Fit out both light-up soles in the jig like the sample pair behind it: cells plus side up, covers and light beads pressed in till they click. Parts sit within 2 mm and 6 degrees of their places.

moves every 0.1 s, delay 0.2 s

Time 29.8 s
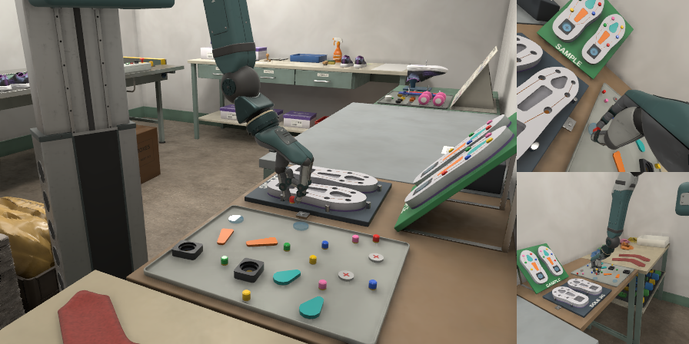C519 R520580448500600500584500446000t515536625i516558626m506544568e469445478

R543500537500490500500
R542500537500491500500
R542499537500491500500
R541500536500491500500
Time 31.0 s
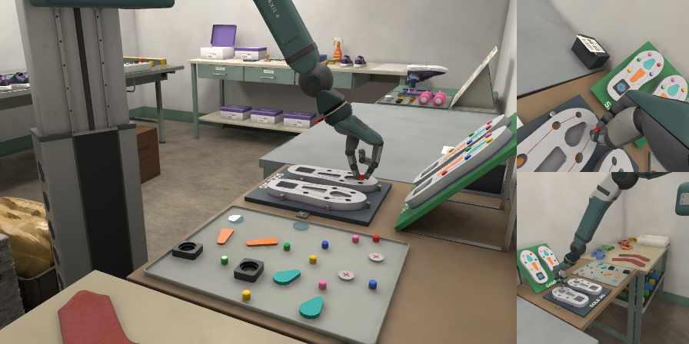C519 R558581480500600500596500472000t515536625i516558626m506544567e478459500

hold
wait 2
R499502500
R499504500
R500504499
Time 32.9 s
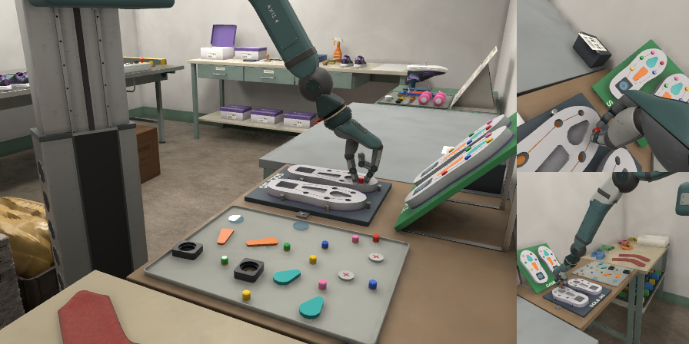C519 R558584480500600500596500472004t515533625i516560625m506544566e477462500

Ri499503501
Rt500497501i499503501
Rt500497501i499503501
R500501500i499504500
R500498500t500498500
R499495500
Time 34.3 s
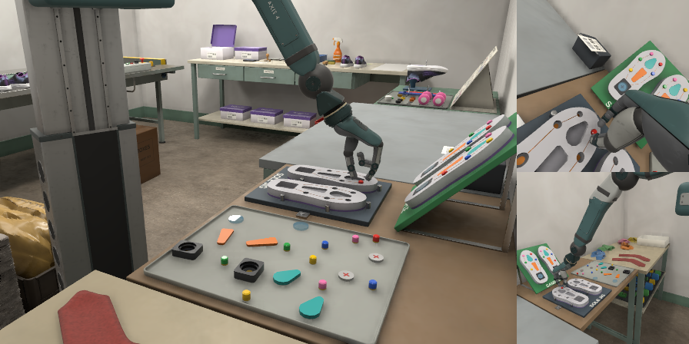C519 R558582480500600500596500472003t515533625i516561626m506542572e478460500

Rt500507500i500494500
Rt500504499
Rt500508498i501493498m500500499
R500501499501500501500t501510496i502490496m500500497
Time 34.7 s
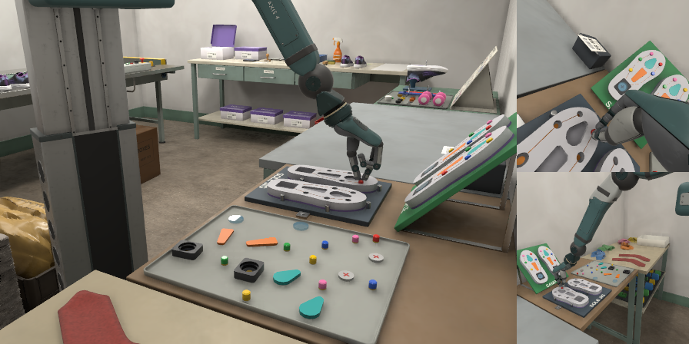C519 R558582480500600500596500472000t515541625i516554626m506544574e478460500

R501502498501500502500t501506498i501495498
R501506499501500502500m500500497
R499510500m500500497
R498513500t501507498i501493498
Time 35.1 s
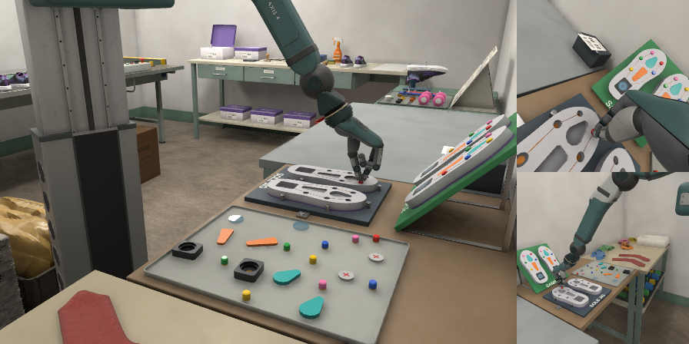C519 R558583480498600500596502472000t515542625i517553626m506544571e477462500

R498517500t501511496i502489496m500500497
R498518500t501512496i502488496m500500497
Rt501508498i501493498
Rt501509497i501492497
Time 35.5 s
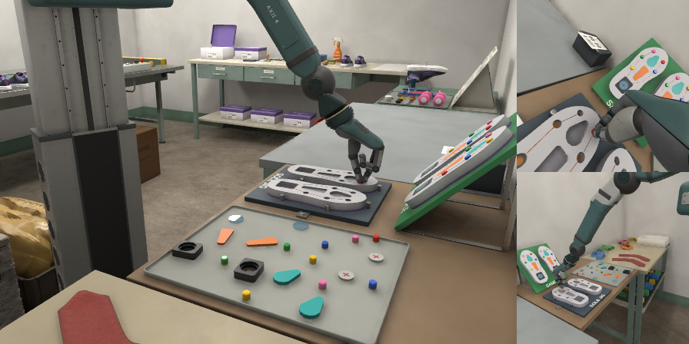C519 R558584480498600500596502472000t515542624i517552626m506544567e477464500

Rt501510497i501491497
R497515500t501508498i501493498
R497507500t501502499i500499499m500500502
R497498496500501501500t501490500i499509500m500500505
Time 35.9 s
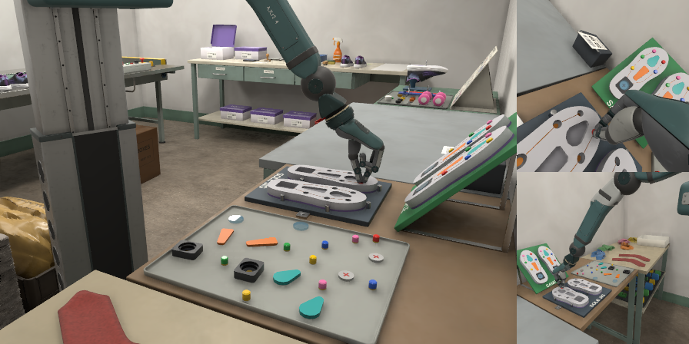C519 R558584480498600500596502472000t514542625i516553626m506544566e477464500

R493493481500503500500t501482500i499517500m500499507
R488490464500506499500t500482500i499517500m500500506
R486491452500509499500i500511499m500500502
R486497447500509500500m500500501
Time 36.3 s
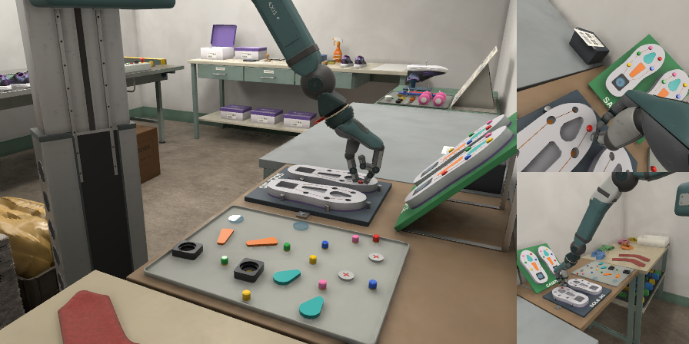C519 R556581473498600500595502468011t515528625i516566626m506543573e477459496

R486500445500509500500i500501500
R485501445499509499500i499501500
R485500445499509499500
R485500445499509499500
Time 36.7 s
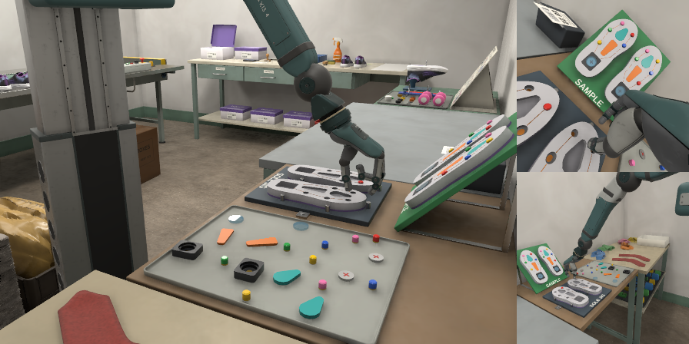C519 R551581451499600501590502456018t515523624i516570626m507543574e472461486

R485501447500509499500
R486503450500508499500
R489509461499506500500
R492513473499504500500
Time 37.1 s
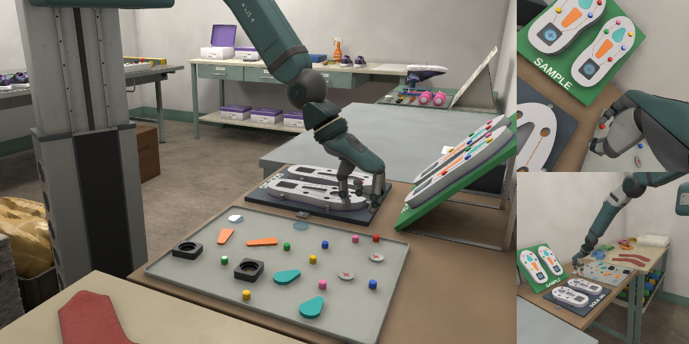C519 R545582428500600501583501444019t515523624i515570625m507543574e466468478

R496511487
hold
hold
hold
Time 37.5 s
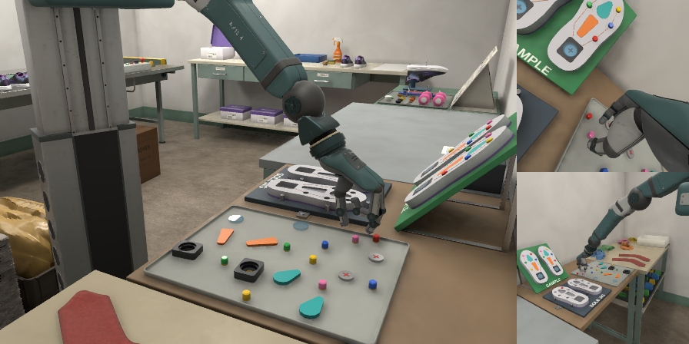C519 R543585423500600500581500442019t515523624i515570625m507543574e461479477

hold
R500505499t500506500i500495500
R499509499
R498510500i500495500
R499505500t500505500i500495500
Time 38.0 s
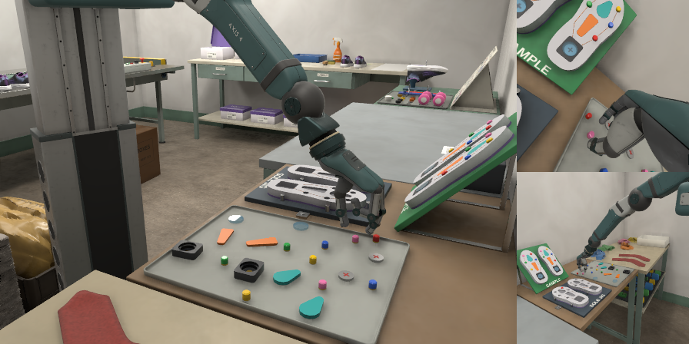C519 R543586423500600500581500442015t515525624i515568625m507543574e459483478

Rt500504500i500495500
Rt500504500i501495500
Rt500504500i501494500
Rt500504500i501495500
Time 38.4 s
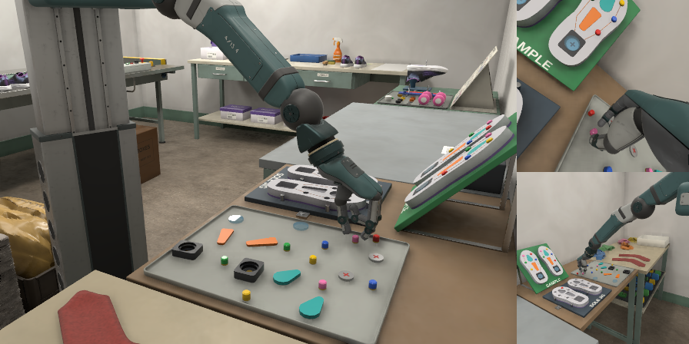C519 R543588423500600500581500442006t515531624i515562626m507543574e458487480

Rt500505500i501495500
Rt500505500i501494500
Rt500505500i500495500
Rt500505500i500495500
